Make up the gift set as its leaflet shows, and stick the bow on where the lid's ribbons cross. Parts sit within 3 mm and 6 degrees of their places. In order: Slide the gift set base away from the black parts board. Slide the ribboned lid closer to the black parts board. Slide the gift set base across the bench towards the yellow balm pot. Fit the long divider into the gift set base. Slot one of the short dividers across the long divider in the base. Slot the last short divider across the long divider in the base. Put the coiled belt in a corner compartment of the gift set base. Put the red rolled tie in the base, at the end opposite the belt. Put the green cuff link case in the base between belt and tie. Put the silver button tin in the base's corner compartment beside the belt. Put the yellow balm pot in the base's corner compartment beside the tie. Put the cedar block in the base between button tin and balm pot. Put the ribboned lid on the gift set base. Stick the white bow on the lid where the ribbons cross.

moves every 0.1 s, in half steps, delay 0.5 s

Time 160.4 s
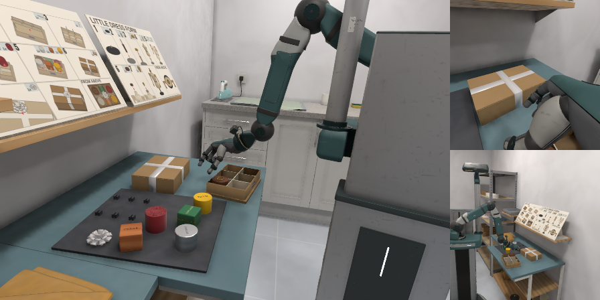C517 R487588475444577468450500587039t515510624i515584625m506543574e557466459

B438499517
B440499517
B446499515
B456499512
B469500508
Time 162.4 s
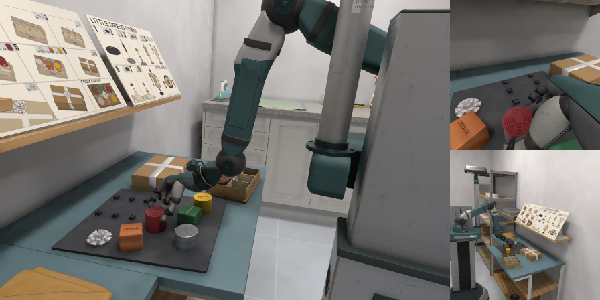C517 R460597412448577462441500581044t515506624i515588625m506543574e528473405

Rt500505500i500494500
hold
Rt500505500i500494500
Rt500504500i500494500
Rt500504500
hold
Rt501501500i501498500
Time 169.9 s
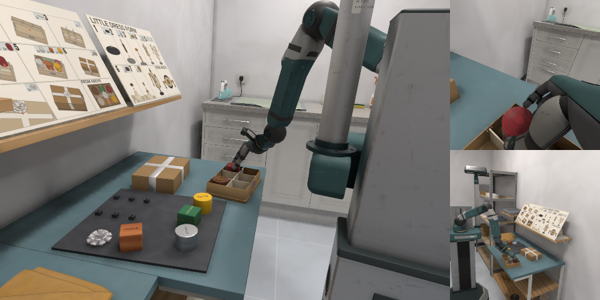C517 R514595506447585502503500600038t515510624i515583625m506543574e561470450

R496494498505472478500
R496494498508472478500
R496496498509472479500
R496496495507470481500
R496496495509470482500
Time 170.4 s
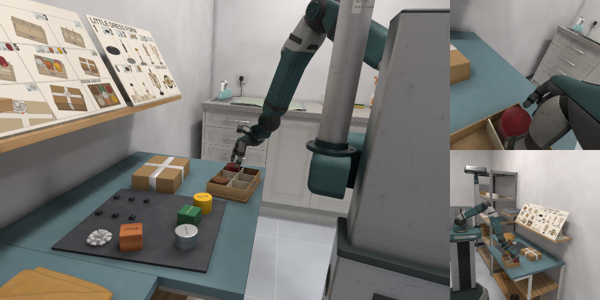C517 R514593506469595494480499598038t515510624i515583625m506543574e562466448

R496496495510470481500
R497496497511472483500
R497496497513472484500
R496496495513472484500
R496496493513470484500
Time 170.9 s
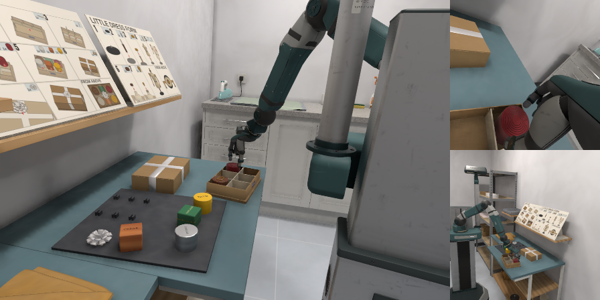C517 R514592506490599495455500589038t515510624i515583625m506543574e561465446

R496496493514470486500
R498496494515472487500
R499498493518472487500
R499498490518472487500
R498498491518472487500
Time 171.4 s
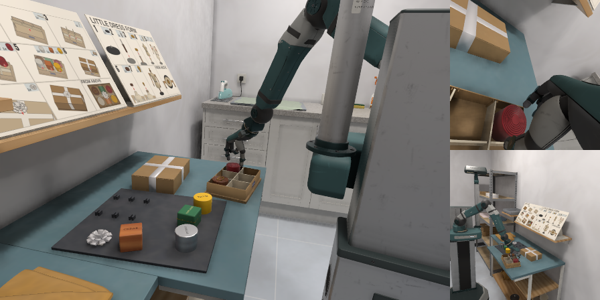C517 R513591505506600506433500574038t515510624i515583625m506543574e560464445

R498498491519472489500
R500500487521474490500
R498500486522474492500
R498500486522476492500
R499500490513484494500
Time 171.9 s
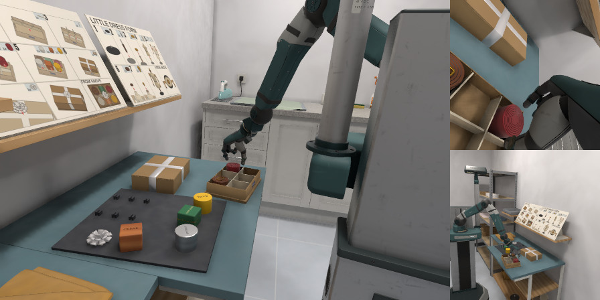C517 R513590504515596524416500554038t515510624i515583625m506543574e559463443

hold
hold
hold
B497500500
B490500500
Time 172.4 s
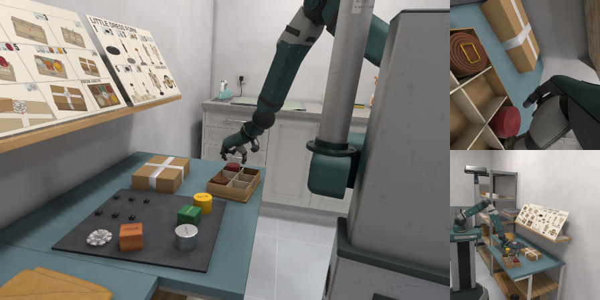C517 R513590501515588546405500532038t515510624i515583625m506543574e558463442

B480500500
B469500500
B459500500
B451500500
B444500501
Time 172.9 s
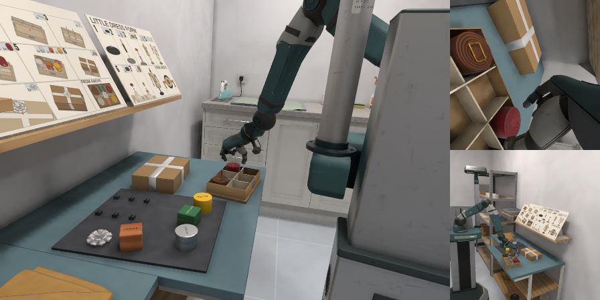C517 R513590501515587548404500529038t515510624i515583625m506543574e557463441

B438500500
B433500500
B431500500
B431500500
B433500499
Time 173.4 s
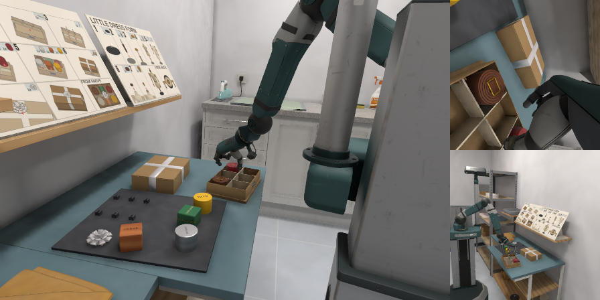C517 R507590485515587547404500530038t515510624i515583625m506543574e551463425

B436500499
B440500500
B447500500
B455500500
B464500499
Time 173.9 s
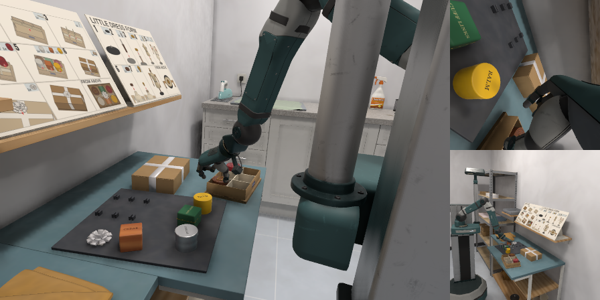C517 R494590452515587548404500530038t515510624i515583625m506543574e538463392

B474500499
B485500500
hold
hold
hold
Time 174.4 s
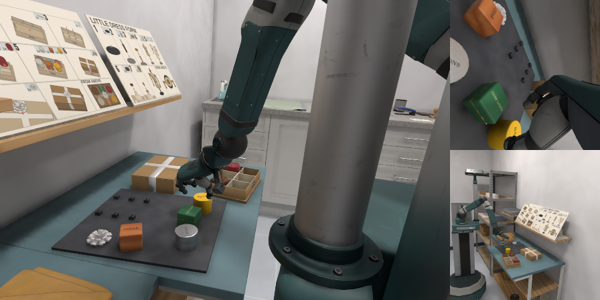C517 R484590425515587548405500530038t515510624i515583625m506543574e528463364

hold
hold
hold
R498518504t500497500i500504500
R498536507503500500500
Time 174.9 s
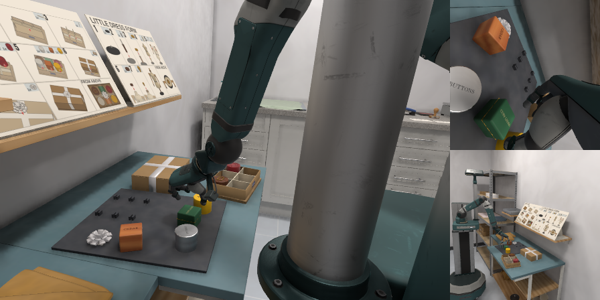C517 R480590417515587548405500530038t515510624i515583625m506543574e525463357

R498542507
R500536503
R500522500500500500500
hold
hold
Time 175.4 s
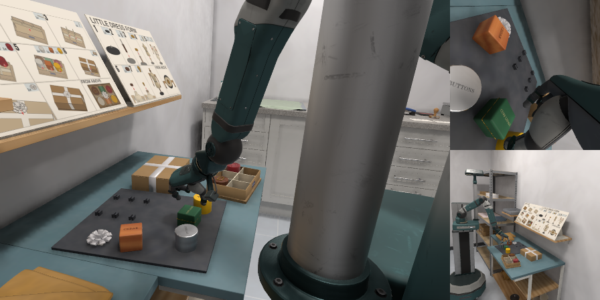C517 R480591417515587548405500530039t515510624i515584625m506543574e524464358

hold
hold
Rt501506500i500494500
Rt501502500i500498500
Rt500506500i500495500m500500499
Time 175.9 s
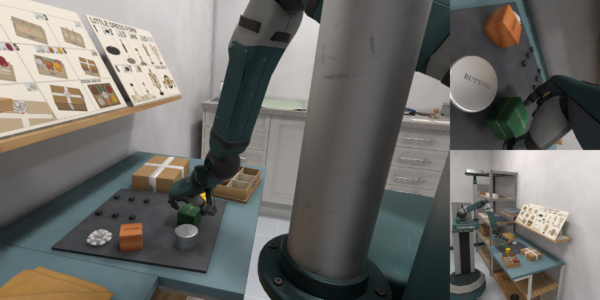C517 R480599418515586548405500530042t515507624i515587625m506543574e522470361

Ri500495500m499500500
Rm500500501
Rt500503500i500495500m500500501
Rt500503500i500496500
Rt501500500i500499500
Rt500504500i500496500m500500499
Rt501508499i501492499m500500497
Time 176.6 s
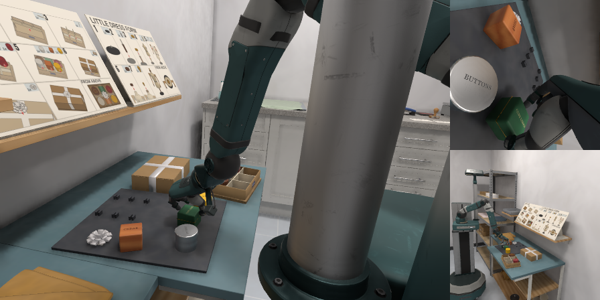C517 R480599418515586548405500530035t515512624i515581625m506544574e522470361

Rt500510499i501490499
Rm500500497
Rt500511499i501488499m500500497
Rm500500497
Ri501489498m500500497
R500496500
R501476502t500510499i500491498m500500497
R501454504m500500497
R503442510500502500500t501511499i501490499m500500497
R504442517i501489499m500500497
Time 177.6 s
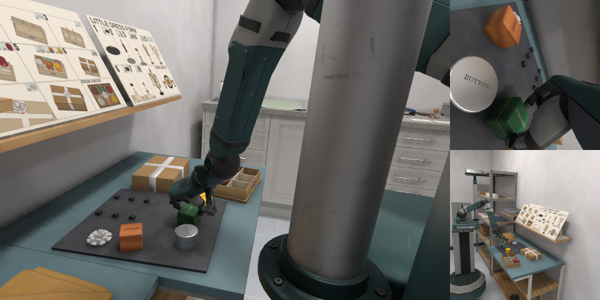C517 R480599418515586548405500530030t515515624i515577626m506544570e522470361

R506452526500504500500m500501498
R508462535500506500500
R508476540500506500500t500511499m500501499
R506486539500506500500t499510499i501490499
R505494525t499509499i501491499
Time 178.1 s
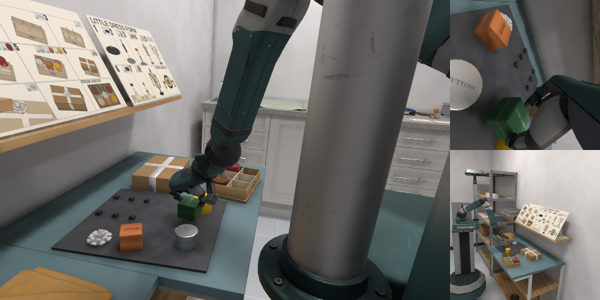C517 R480591419515586548405500530030t515515624i515577625m506544565e525464358

Rt500509499
R501498502t500508499i501492499
Rt501508499
hold
B507500500
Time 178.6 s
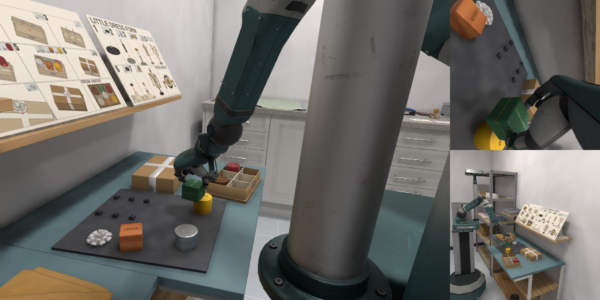C517 R482582428517586547406500534031t515515625i515577626m506545563e529460358

Rt500509499i501491499 B518500500
B531500500
B542500500
B552500500
B559500501
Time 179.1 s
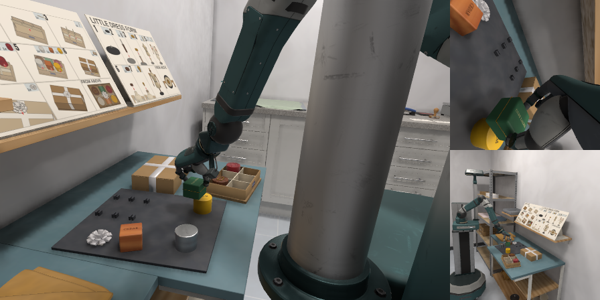C517 R482582429518586547406500535031t515515624i515577626m506545563e529460358

B564500501
B565500500
B563500500
B558500500
B552500500
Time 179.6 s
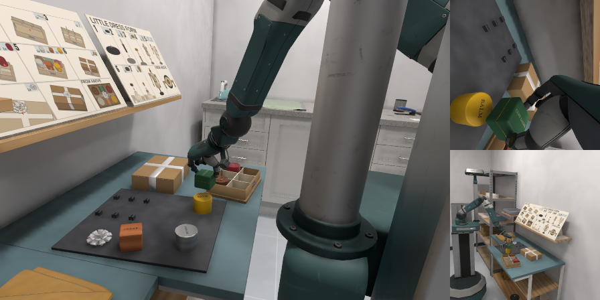C517 R490582448518586548406500535031t515515624i515577626m506545563e535460375

B542500500
B531500500
B518500500
hold
hold
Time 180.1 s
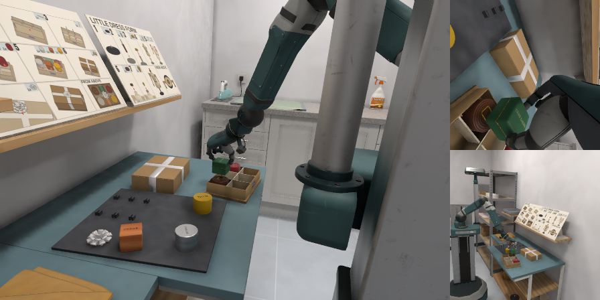C517 R501582479518586547406500535031t515515624i515577626m506545563e547460406

hold
hold
hold
hold
R503514500
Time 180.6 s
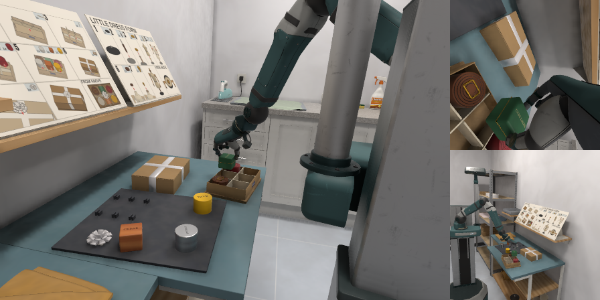C517 R505582490518586547406500535031t515515624i515577626m506545563e553460419

R505530503
R505536503
R501534502
R502534499
R502534499
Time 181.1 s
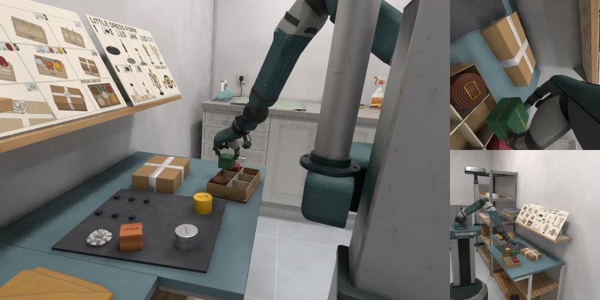C517 R505582489518586547406500535031t515515624i515577626m506545563e553460419

R500532500
R500528500
R500518500
hold
hold
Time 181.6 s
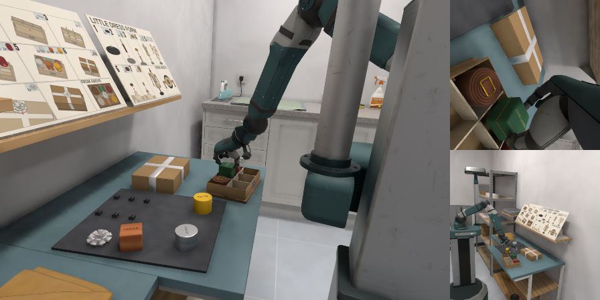C517 R506591490518586547406500535031t515515624i515577626m506545563e550467422

Rt501509499
Rt501507499i500493499
R500498500500500500500t500502500i500498500
Rt500499500i500501500
Rt500497500i501503500
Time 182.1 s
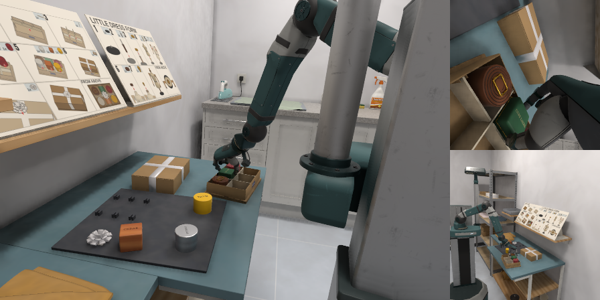C517 R506597490518586547406500535031t515515624i515577626m506545563e549471425

R502500499t500497500i501503500
Ri500502500
Rt500499500i500502500m500499503
Rt500501500i499501500m500499506
Rm500500507
Rm500500506
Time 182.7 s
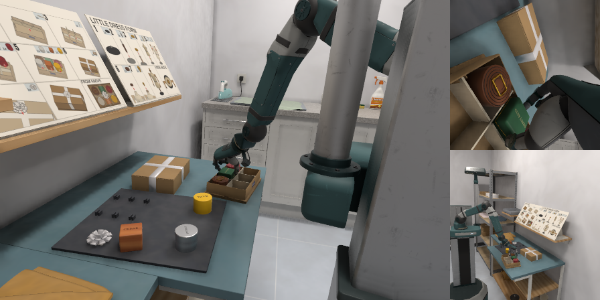C517 R506596490518586547406500535034t515513624i515579626m506545563e549471424

Rm500500505
Rm500499504
R501500502503498500500
R501500502504496499500
hold
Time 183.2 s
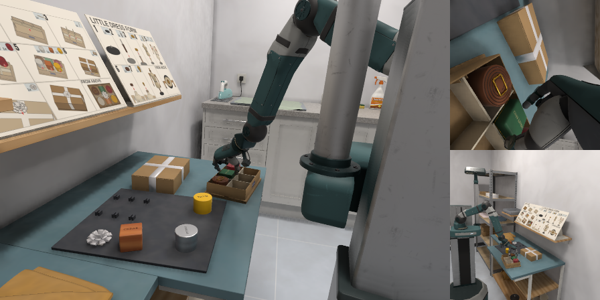C517 R506596490518586547406500535035t515512624i515581626m506544568e549471424

hold
Rt500505500i500495500
hold
Rt500501500i500499500
Rt501505499i501495499m500500499
